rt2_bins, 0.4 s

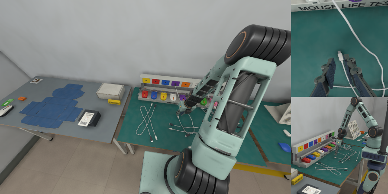R 456 -78 64, 17 4 -98, 20 -98 -1, 23. Base. Camera -3 146 771, 64 9 -76, 14 -99 0

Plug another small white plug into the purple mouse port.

0 127 128 116 128 128 130 213 128 128 128
